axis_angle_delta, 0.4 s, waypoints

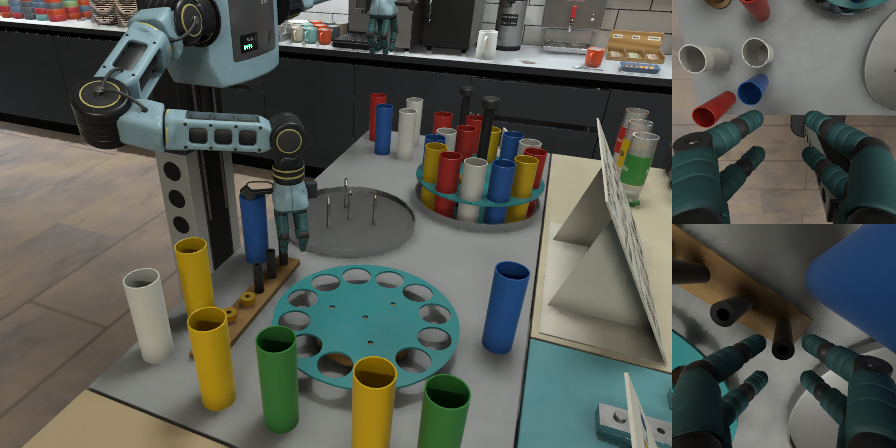R 373 -336 66, 0 0 -100, -57 82 0, 29, tips 19 -23 131, 19 23 131, -19 23 131, -19 -23 131. L 350 273 332, 0 0 -100, 0 -100 0, 34, tips 19 25 131, 19 -25 131, -19 -25 131, -19 25 131. Base. Camera 782 -1092 593, -33 80 -50, 92 39 0

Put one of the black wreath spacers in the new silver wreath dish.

right position: 0.0 0.1 0.1; gripper: 1.3; thumb: 0.0 0.8 0.0; index: 0.0 -0.8 0.0; middle: 0.0 -0.8 0.0; ring: 0.0 0.8 0.0
left position: 0.1 0.0 0.0; rotation: 0.42 0.82 0.39 0.3; gripper: 3.4; thumb: 0.0 0.1 0.0; index: 0.0 0.0 0.0; middle: 0.0 0.0 0.0; ring: 0.0 0.0 0.0
base: 0.0 0.0 0.0
